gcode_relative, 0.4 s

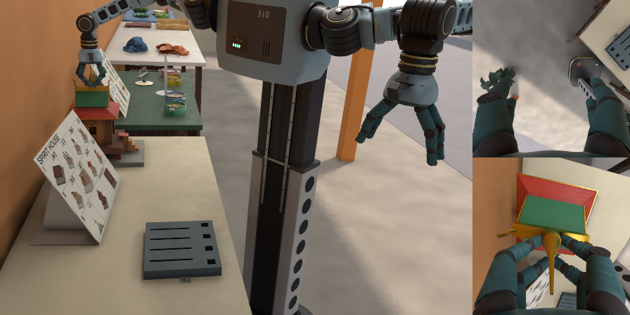R 170 -717 1047, 0 0 -100, -89 45 0, 22, tips 18 -18 130, 19 19 130, -19 7 127, -19 -8 127. L 303 504 1216, 0 0 -100, 0 -100 0, 112, tips 19 66 131, 19 -66 131, -19 -66 131, -19 66 131. Base. Camera 1070 760 1500, -70 -58 -40, -66 75 6

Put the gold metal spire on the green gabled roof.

T1 G91 G1 X0.7 Y-0.4 Z0.3 A0.0 B0.0 C0.0 S28.0
T1 M100 (thumb) 0.4 -4.9 0.6
T1 M100 (index) 0.0 6.3 1.1
T1 M100 (middle) 0.0 5.3 0.8
T1 M100 (ring) 0.0 -2.7 0.2
